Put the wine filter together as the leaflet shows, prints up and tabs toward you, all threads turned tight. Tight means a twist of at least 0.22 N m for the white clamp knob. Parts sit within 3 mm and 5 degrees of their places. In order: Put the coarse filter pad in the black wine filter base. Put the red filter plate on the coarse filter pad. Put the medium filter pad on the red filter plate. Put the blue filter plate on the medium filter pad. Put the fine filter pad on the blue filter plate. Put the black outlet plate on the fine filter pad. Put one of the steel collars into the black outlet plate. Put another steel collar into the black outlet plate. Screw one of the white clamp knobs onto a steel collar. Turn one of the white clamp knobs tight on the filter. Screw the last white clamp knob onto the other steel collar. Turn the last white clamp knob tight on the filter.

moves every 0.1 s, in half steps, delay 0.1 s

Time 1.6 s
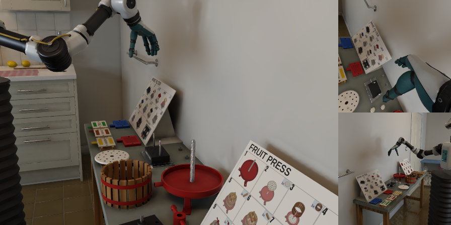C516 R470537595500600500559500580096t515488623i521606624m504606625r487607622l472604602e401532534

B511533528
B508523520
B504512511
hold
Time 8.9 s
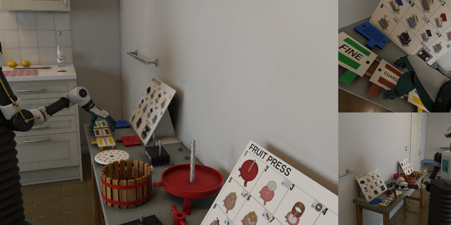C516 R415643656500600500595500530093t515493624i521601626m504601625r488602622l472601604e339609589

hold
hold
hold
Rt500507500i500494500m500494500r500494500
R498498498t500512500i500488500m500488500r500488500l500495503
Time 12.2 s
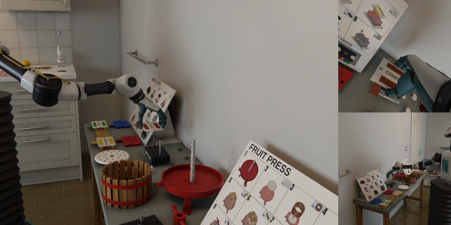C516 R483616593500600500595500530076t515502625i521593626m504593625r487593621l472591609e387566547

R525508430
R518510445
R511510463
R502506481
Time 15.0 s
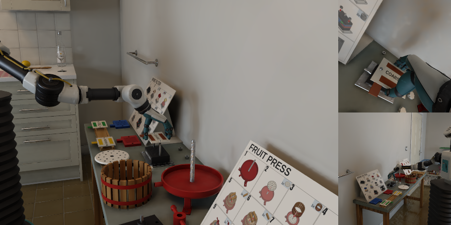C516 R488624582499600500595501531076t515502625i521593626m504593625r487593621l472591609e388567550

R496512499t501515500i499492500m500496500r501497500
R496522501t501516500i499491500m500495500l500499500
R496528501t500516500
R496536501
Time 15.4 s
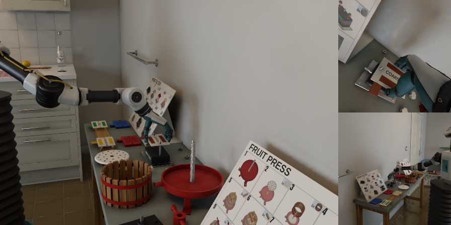C516 R488628582499600500595501531075t516503625i520592625m504593625r488593621l472590609e388569553

R496538501
R496534499
R496528499
R494522499
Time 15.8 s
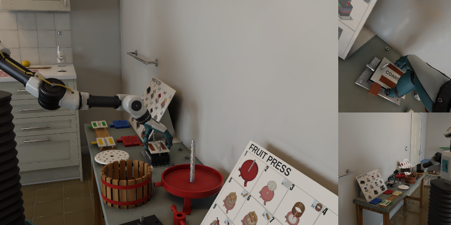C516 R489636582499600500595501531075t516503625i520592625m504593625r488593621l472590609e388572558

R494514501
R496504501
hold
hold
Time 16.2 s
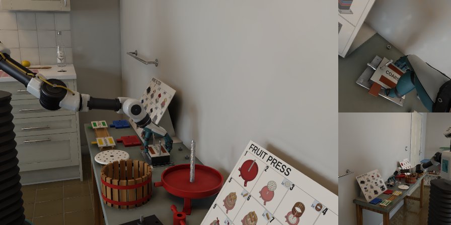C516 R489639582499600500595501531075t516503625i520592625m504593625r488593621l472590609e388573561

Rt498516500i500491501r500497501
hold
Rt499508500i500496500m500498500r500498500
Rt501500500i500500499m500499500r500500499
Rt501498500i500502500m500502500r500502499l500502500
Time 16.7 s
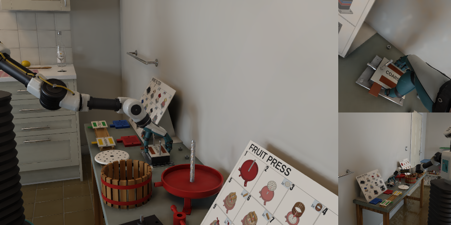C516 R489639582499600500595501531076t516502624i520593625m504593625r488593622l472590609e388573561

Rt500496500i500504500m500504500r500505500l500504499
Rt500491500i500505501m500509500r500508500l500511495
Rt499492500i500505501m500507500r500507500
Ri500504500m500504500r500504500
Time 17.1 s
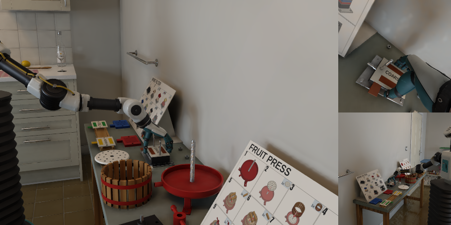C516 R488639582499600500595501531089t516495625i520598625m504600625r488599621l472597606e388574561

hold
R494484499
R494468501l499503499
R486454511i501504499
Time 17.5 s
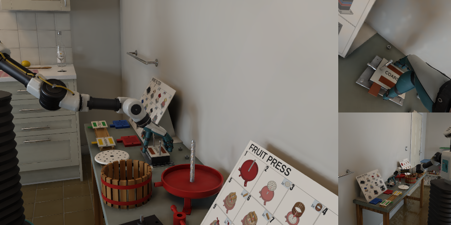C516 R488637582499600500595501531092t515492624i520597627m504601625r488602621l473599605e387573559

R473448530
R455456552
R441468573
R433484583500500500500
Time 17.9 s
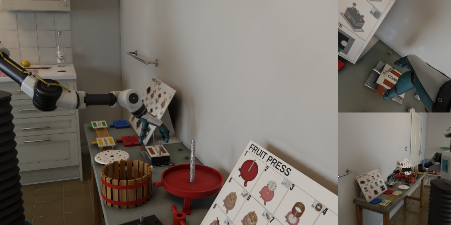C516 R481629592499600500595501531094t515492624i521600626m504601625r488602621l472601604e385572549

R430494590
R432504589
R432508589
R434514587500500500500
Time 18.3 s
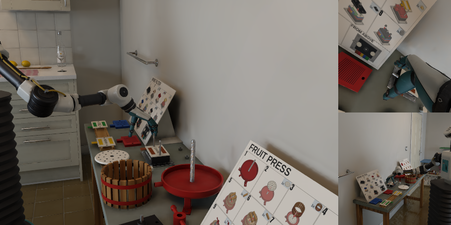C516 R469629607500600500595500531094t515492624i521600626m504601625r488602621l472601604e381577550

R435520584
R440526577
R448528566
R461530549
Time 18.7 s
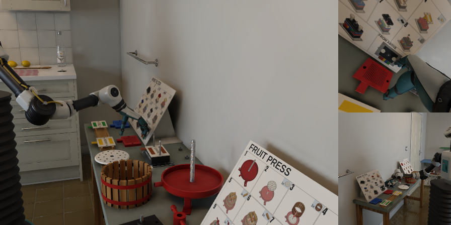C516 R457634624500600500595500531094t515492624i521600626m504601625r488602621l472601604e374590561

R474532532500502500500
R487524515
hold
hold
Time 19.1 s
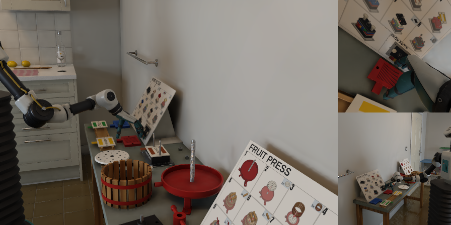C516 R453640630500600500595500530094t515492624i521600626m504601625r488602621l472601604e369596569

hold
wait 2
R498498498
R500498498
hold
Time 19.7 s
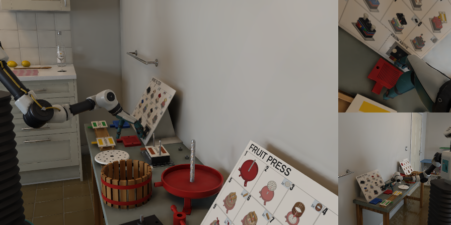C516 R453640629500600500595500530094t515492624i521600626m504601625r488602621l472601604e369596569

hold
hold
R500504502
R503512504
R503518504
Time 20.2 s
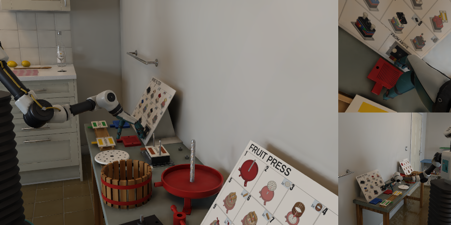C516 R453641629500600500595500530094t515492624i521600626m504601625r488602621l472601604e369596569

R502518502
R500516502
R498512500
R498506500
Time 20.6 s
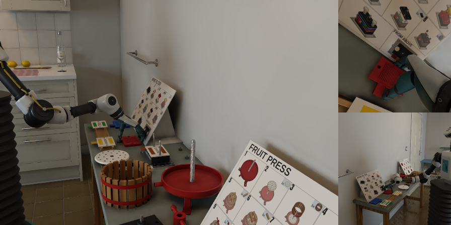C516 R454645630500600500595500530093t515492624i521600626m504601625r488602621l472601604e368596571

Ri500502499
hold
hold
Rt500512500i500505499m500489500r500487500l501493503
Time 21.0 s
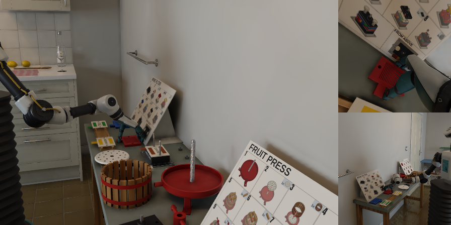C516 R454646630500600500595500530092t515492624i521598627m504600626r488602621l472601604e368597572

hold
Rt500510500m500490500l500493503
Rt500496500m501500500r500503500l500495502
Rt499507501i500497501m500499500r500501500l500499501
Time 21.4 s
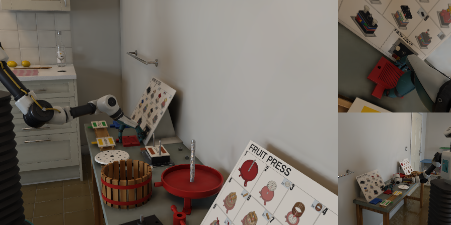C516 R454646630500600500595500530081t516500624i521600626m504592625r487591621l472594607e368597572

Rt500517501i500493502m500497500
Rt500525499i500488502m500494499r500496500
Rm500492499
R498490500t500520499m501490499r500495501
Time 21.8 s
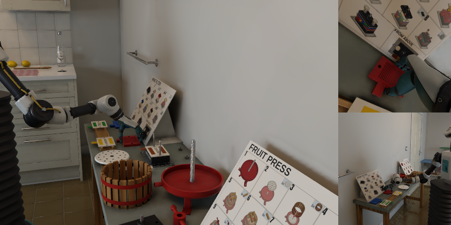C516 R454646630500600500595500530076t516504625i521596627m504594625r487593621l472593608e368597572

R498478498
R500460498
R501444494t499520499m500490500
R504426489
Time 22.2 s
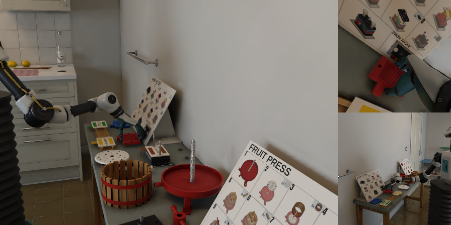C516 R454642630500600500595500530075t516504625i521595627m504594625r487593622l472593608e369596571

R507412484
R515402474
R523404463
R536420444500498500500
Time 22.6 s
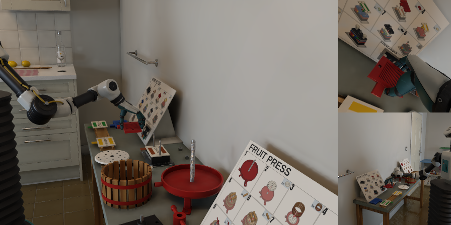C516 R458623625500600500595500530075t516504625i521595627m504593625r487593622l472593608e377587561

R546450425
R555474411
R557490409t498520499i500494501r501497500
R557494409
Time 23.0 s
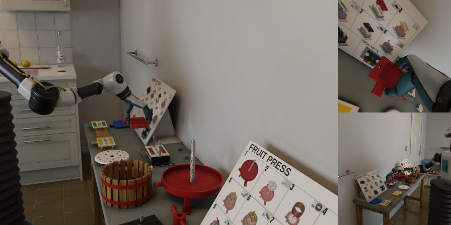C516 R469617608500600500595500531075t516504625i521595627m504593625r487593622l472593608e384571546

R557496409
R559494408
R557494411
R550494416
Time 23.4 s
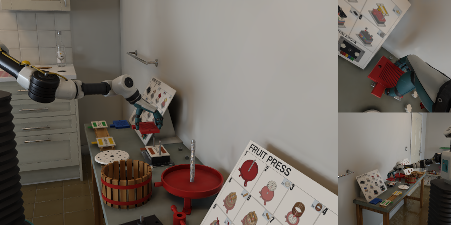C516 R479617592500600500595500531075t516504625i521595627m504593625r488593622l472593608e387562541

R544496426
R533498442
R523504461
R512506477
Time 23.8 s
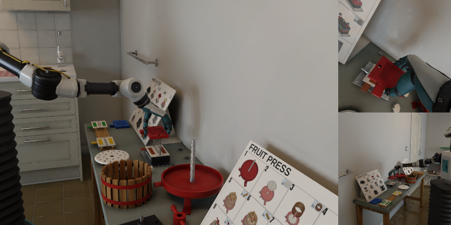C516 R488617578500600500595500531075t516504625i521595627m504593625r488593622l472593608e389559543

hold
R497496496
hold
hold
hold
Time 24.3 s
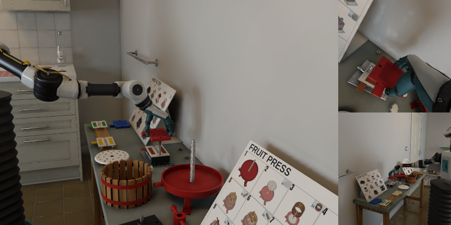C516 R490618576500600500595500531075t516504625i521595627m504593625r488593622l472593608e389561545

hold
R494494501
R492494502
hold
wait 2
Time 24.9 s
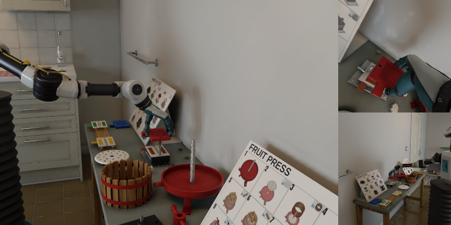C516 R490618577500600500595500531075t516504625i521595627m504593625r488593622l472593608e389561545

R491496514500496500500
R487500527500494498500
R489502525500494498500
R492502510
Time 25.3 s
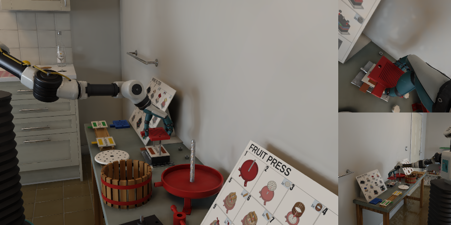C516 R489619580501600500594500533075t516504625i521595627m504593625r488593622l472593608e389561545

R494500501
R496502499
R496502499
R496502499
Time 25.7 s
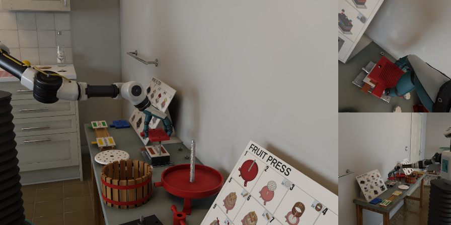C516 R489620580501600500594500534075t516504625i521595627m504593625r488593622l472593608e389563546

R496502499t497520499m501490500
R496504499
hold
hold
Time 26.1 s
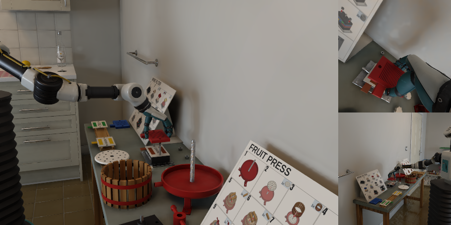C516 R489622580501600500594500534075t514504625i521595627m504594625r488593622l472593608e388564547

hold
R494506501t500520500r500496500
R494516501
R496526501
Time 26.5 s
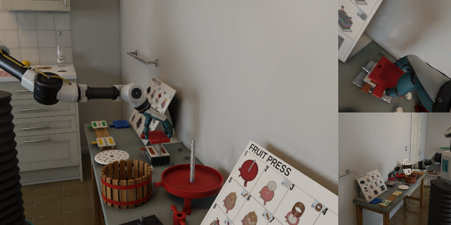C516 R488623580501600500594500534075t515504625i521595627m504594625r488593622l472593608e388565547

R496530501
R494536501
R496534501
R496532499498502500500
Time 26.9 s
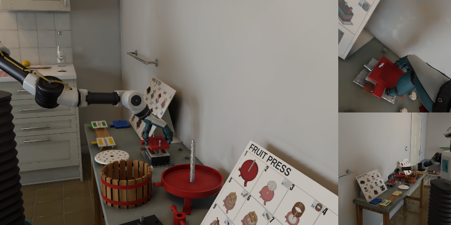C516 R488630580500600500594500534075t515504625i521595627m504593625r488593622l472593608e388569552

R496524501
R496516501
R496510499
R494502499
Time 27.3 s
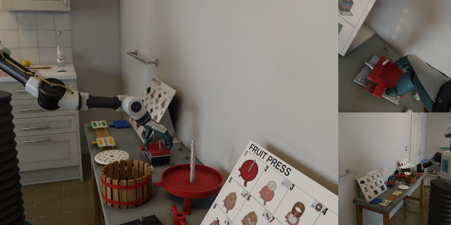C516 R489636581500600499594500533075t515504625i521595627m504593625r488593621l472593608e387572557

hold
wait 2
R496496499t500510500i500497500m500495500r500498500
Rt499500500i500499500m500499500r500500501
Rt500498500i500502500m500502500r500502500l500502499
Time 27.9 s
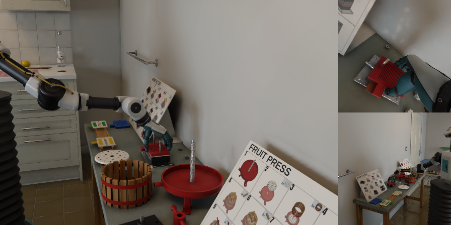C516 R489636580500600499594500533076t515503625i521595627m504593625r488593621l472593608e387573558

Rt500496500i500504500m500504500r500504500l500504498
Ri500504499m500504500r500504500
Ri500501500r500503500
Rt500496500m500504500r500505500l500504499
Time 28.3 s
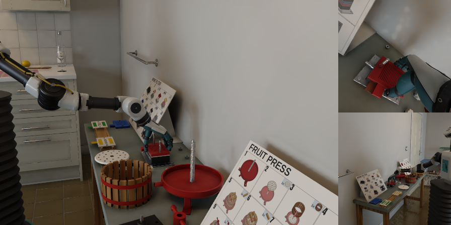C516 R489637580500600499594500533083t515499625i521597627m504597625r487597622l472597606e387573558

Rt500497500i500502499
R495486503t500497500i500501500
R497470505t500498500
R501458516t500498500i500501500
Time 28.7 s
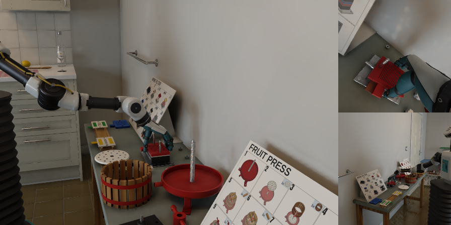C516 R488636581500600499594500533089t515496625i521598626m504601625r487601622l473599605e387572557

R506458540i500501500
R501468567t500499500i500501499
R485486587
R461498588i500501499
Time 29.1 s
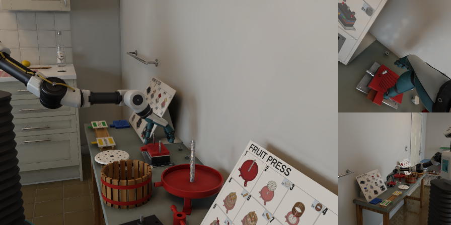C516 R490629588500600499594500533091t515494625i521599626m504601625r487602622l473599605e389572561

R432504575502502500500
R410506561
R401506555
R402506550
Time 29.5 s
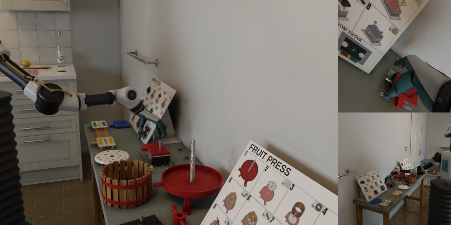C516 R478630604500600499595500532090t515493625i521596627m504601625r487602622l473599605e383579558

R399508545500502502500
R395508536
R391508526
R391510516
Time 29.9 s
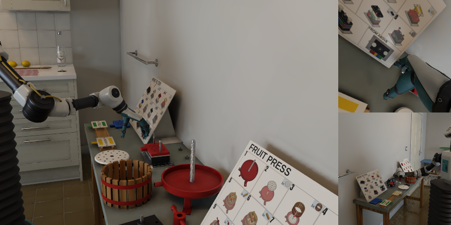C516 R459632613501600500595500531090t515493625i521596627m504601625r487602622l473599605e376583549

R392510510
R400508508500502502500
R412510508
R432514508
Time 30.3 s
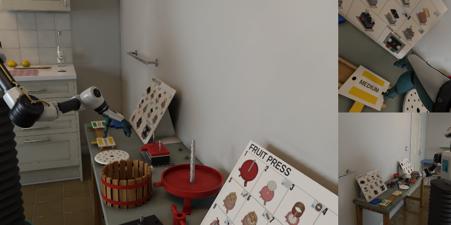C516 R437634616501600500595499530090t515493625i521596627m504601625r487602622l473599605e368586540

R454520505
R474518503
hold
R496500501
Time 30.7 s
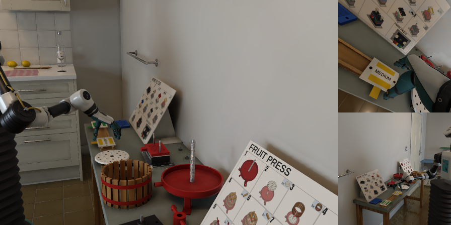C516 R427638616500600500595500530090t515493625i521596627m504601625r487602622l473599605e361591540

hold
hold
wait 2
R502498502
R502500502
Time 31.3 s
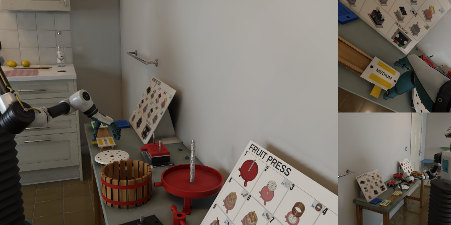C516 R427638616500600500595500530090t515493625i521596627m504601625r487602622l473599605e361591540

hold
hold
hold
R498504502
R496512503
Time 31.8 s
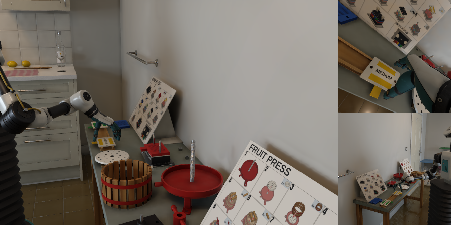C516 R427639617500600500595500530090t515493625i521596627m504601625r487602622l473599605e361591540

R496520503
R498520500
R498518500
R498512500502500498500
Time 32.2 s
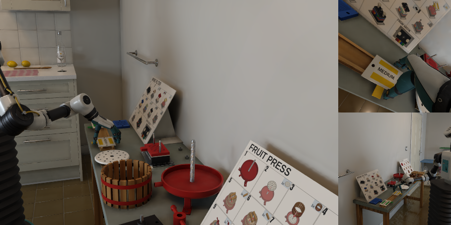C516 R427643617500600500595500530090t515493625i521596627m504601625r487602622l473599605e358594542

hold
R500500500
hold
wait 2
Rt500511500i500496499m500489500r500488500l500495502
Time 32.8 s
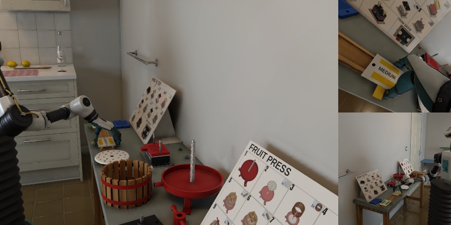C516 R427645617501600500595499530090t515493625i521596627m504601625r487602622l473599605e357595542

Rm500488500
Rt500509499i500495498r500490500l500495502
Rt500497500i500506499m500501500r500501500
Rt500503501i500504500m500501500r501500500
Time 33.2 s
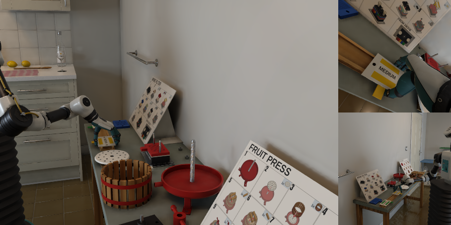C516 R427645617501600500595499530077t515500624i521592626m504592625r487591622l473590609e357595542

Rt500509502i500501501m500499500
Rt500513501i500494501m500496500r500499500l499501500
Rt500510500
R498490500m500494500r500497500
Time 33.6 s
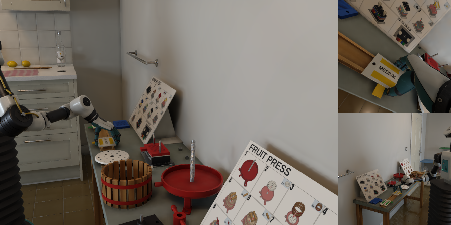C516 R427645617501600500595499530076t516503625i521594626m504593626r488593622l473590609e357595542

R500478500t499508500
R510464500
R528454496t499509500
R550448494
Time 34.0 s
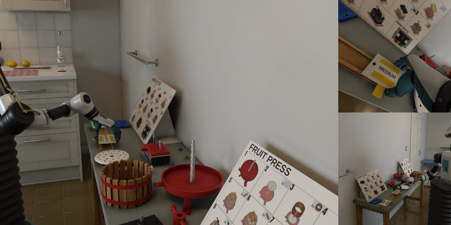C516 R430639616501600500595499530076t516502625i521594626m504593626r488592621l472591609e362591540

R571448490
R587448488
R595446487t498510501i500497500m501494500l500499500
R599446484
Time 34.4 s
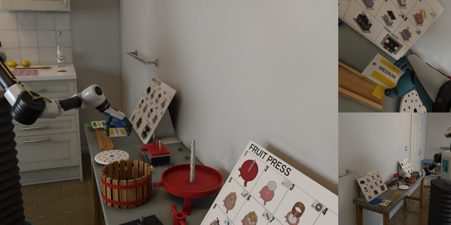C516 R447629614500600500595500530076t516502625i521593626m504593626r488592621l472590609e375579540

R600446478500500500500
R598450470
R594456459
R591462447
